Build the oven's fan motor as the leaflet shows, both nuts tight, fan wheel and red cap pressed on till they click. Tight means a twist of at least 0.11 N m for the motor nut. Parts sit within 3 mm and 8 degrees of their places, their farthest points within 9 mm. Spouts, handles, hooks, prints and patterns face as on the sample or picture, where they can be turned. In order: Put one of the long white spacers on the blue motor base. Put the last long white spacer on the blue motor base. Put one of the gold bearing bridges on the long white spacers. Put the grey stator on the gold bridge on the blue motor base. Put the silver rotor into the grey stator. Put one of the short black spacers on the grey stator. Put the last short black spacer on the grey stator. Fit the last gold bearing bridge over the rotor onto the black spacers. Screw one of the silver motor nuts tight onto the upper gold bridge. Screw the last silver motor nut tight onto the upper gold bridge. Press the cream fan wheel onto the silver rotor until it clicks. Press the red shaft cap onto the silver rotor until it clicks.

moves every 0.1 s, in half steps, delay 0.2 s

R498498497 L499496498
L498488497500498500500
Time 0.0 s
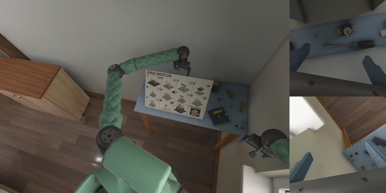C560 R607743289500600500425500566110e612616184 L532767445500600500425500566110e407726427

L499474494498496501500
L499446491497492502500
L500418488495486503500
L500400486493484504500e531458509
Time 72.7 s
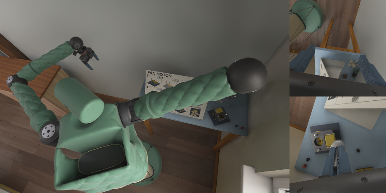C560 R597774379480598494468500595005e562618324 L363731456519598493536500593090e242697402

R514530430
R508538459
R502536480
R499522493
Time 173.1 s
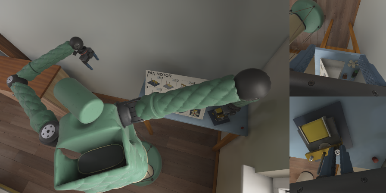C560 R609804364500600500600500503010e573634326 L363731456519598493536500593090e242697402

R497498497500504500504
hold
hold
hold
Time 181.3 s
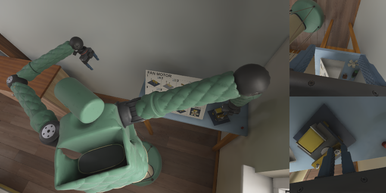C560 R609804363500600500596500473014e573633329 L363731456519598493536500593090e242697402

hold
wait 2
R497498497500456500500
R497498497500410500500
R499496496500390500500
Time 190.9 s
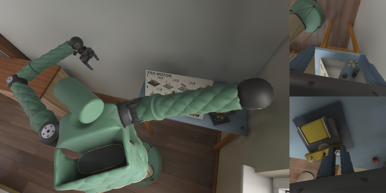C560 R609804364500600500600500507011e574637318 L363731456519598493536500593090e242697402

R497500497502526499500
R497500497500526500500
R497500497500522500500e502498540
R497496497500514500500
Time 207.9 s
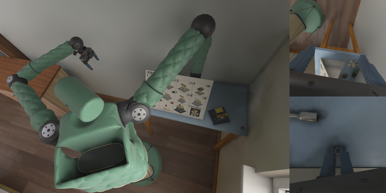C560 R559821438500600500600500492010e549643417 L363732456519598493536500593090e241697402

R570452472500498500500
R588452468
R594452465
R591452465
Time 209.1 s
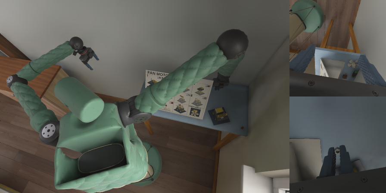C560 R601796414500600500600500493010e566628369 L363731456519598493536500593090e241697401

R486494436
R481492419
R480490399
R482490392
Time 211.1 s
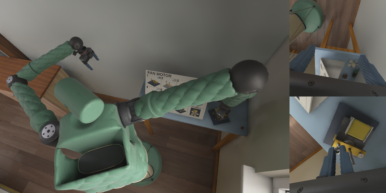C560 R594798361500600500560500580010e567624326 L363731456519598493536500593090e242697402

R499498498500392500500
R500496497500392500500
R497496497500394500500
R497496497500394500500
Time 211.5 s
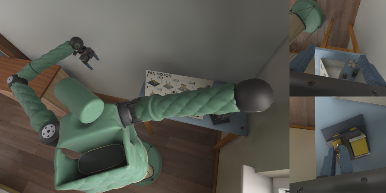C560 R594798361500600500485500599010e568630311 L363731456519598493536500593090e242697402

R497496497500394500500
R499498498500392500500
R499498498500394500500
R499498498500392500500
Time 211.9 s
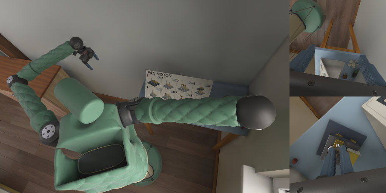C560 R594798361500600500421500561010e568635299 L363731456519598493536500593090e242697402

R500496497500394500500e504528468
R499496496500392500500
R499496496500392500500
R497498497500400500500
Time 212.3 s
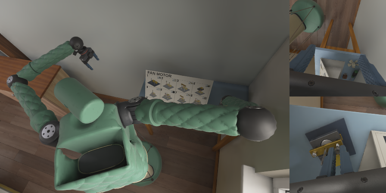C560 R594798361500600500401500487010e568640291 L363731456519598493536500593090e242697402

R497498500500438500500
R499498498500478500500
R499496498500496500500
hold
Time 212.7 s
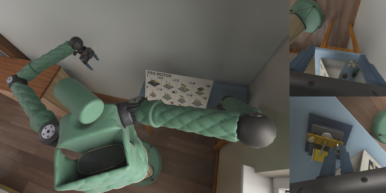C560 R594798361500600500424500435010e568644287 L363731456519598493536500593090e242697402

hold
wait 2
R499498496
hold
R497498497
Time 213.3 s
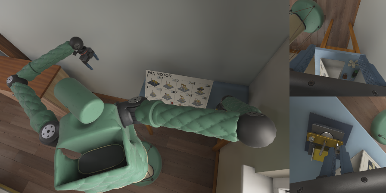C560 R594798361500600500424500435010e568644286 L363731456519598493536500593090e242697402

hold
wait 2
R499496496500456500500e505514493
R499496496500414500500
R500496497500394500500
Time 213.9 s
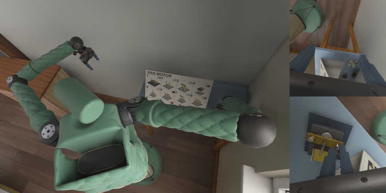C560 R594798361500600500424500435010e568644287 L363731456519598493536500593090e242697402

R499498498500394500500e504520489
R499498498500394500500
R497496497500400500500
R497496497500434500500
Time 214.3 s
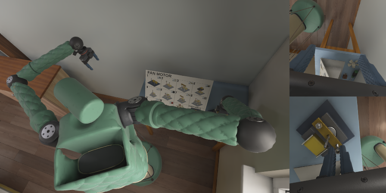C560 R594798361500600500483500401010e568647283 L363731456519598493536500593090e242697402

hold
R499498498
R500496497502500499500
hold
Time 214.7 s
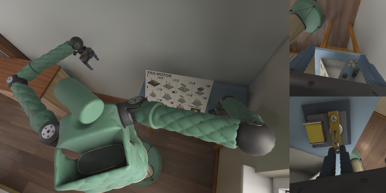C560 R594798361500600500530500405010e568648281 L363731456519598493536500593090e242697402

hold
R497498497
R499500498
R497504500
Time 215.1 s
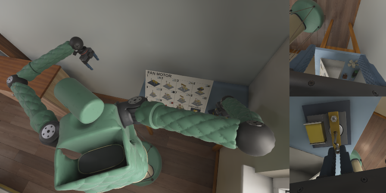C560 R594798360501600500530500405010e567648281 L363731456519598493536500593090e242697402

R497506500
R497506497
R499506496
R497508497e511514507
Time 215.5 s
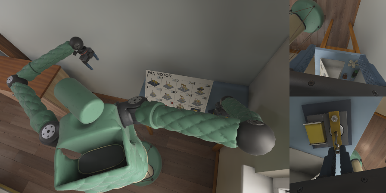C560 R594799361501600500530500405010e568649282 L363731456519598493536500593090e242697402

R497508497
R499506498
R499506498
R499506498
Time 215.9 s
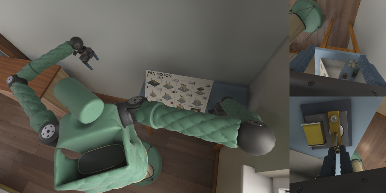C560 R594802361500600500530500405010e569650282 L363731456519598493536500593090e242697402

hold
R497496497
hold
hold
hold
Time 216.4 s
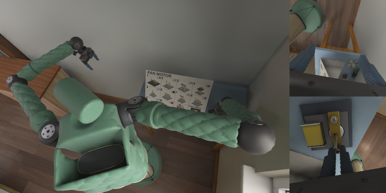C560 R594802361501600500530500405010e570651282 L363732456519598493536500593090e242697402

hold
hold
R499498498500544500497
R499500498500590500497e509500516
R499500498500608500500
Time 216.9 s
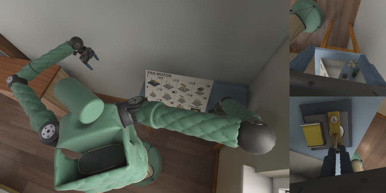C560 R594802361501600500530500405010e570651282 L363731456519598493536500593090e242697402

R499502496500610500497
R499502496500610500497e508498519
R499502496500610500497
R499502496500612500497
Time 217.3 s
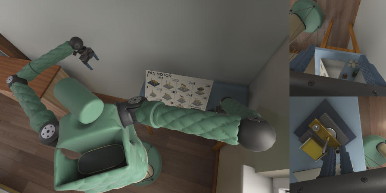C560 R594803361501600500460500408010e570649285 L363731456519598493536500593090e242697402

R499502496500612500497e507496523
R497502497500610500497
R499502496500612500497
R498502494500612500500e509494526
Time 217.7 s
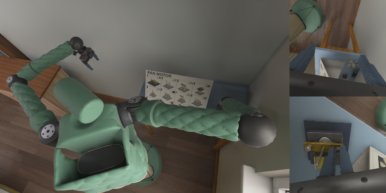C560 R594803361500600500406500465010e570647288 L363732456519598493536500593090e242697402

R496502495500612500497
R496502495500610500497e508492528
R496502495500612500500
R496502495500610500500e507492533
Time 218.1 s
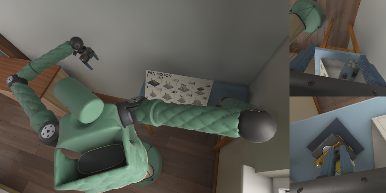C560 R594803361500600500410500543010e571645291 L363731456519598493536500593090e242697402

R496502495500610500497
R496502495500610500497
R496502495500612500500e508488543
R496502495500612500500
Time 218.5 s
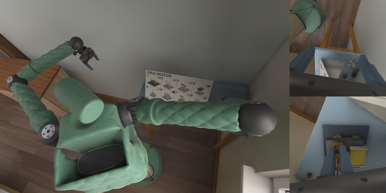C560 R594803361501600500468500595010e571641297 L363732456519598493536500593090e242697402

R496502495500610500500
R496502498500610500500
R496502498500610500500e508486559
R496502498500610500500
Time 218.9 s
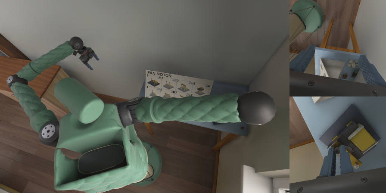C560 R594803361501600500547500588010e571637305 L363731456519598493536500593090e242697402

R497502497501610502500
R497502497500610500497
R497502497500604500500
R497500497500564500500
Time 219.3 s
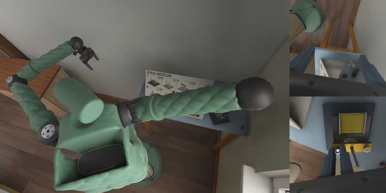C560 R594803361500600500596500528010e571632316 L363731456519598493536500593090e242697402

R497498497500528500510e501496538
R497498497500506500504
hold
hold
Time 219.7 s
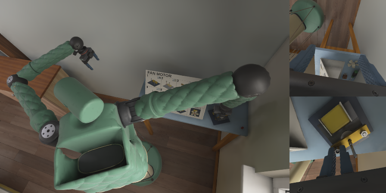C560 R594803361500600500598500478010e570629326 L363732456519598493536500593090e242697402

hold
hold
R499496498500454500500
R500496497500410500500
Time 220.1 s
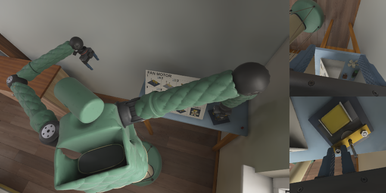C560 R594803361500600500597500478014e570628327 L363731456519598493536500593090e242697402

R499498496502388499500
R499498496500388500500
R499496496500388500500
R499496498500390500500e505534438
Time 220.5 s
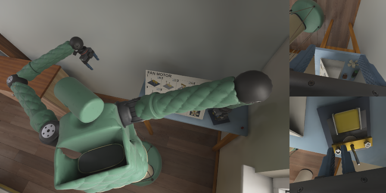C560 R594803361500600500596500528014e571631318 L363731456519598493536500593090e242697402

R497496500500390500500
R499498498500390500500
R499498498498388501500
R499498498498388501500e506528466
